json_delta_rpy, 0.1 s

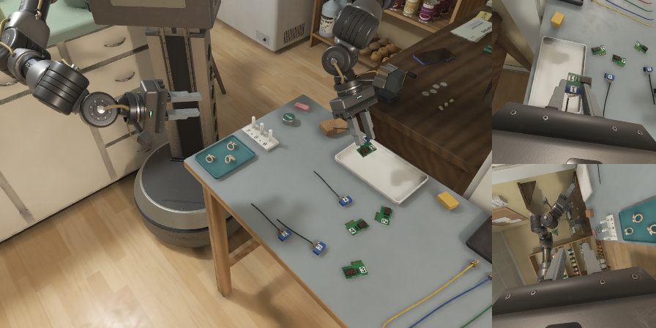R 479 191 1023, -48 84 -25, 12 -22 -97, 32. L 419 604 898, 48 39 -79, 66 -75 2, 30. Camera 1165 385 1572, -68 -8 -73, -10 99 -1

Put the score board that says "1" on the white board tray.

{"right": {"position": {"x": 0.0, "y": 0.1, "z": 0.0}}, "left": {"position": {"x": -1.4, "y": 1.5, "z": -4.3}, "rotation": {"roll": 0.0, "pitch": 0.5, "yaw": 1.3}, "grip": 0.00}}
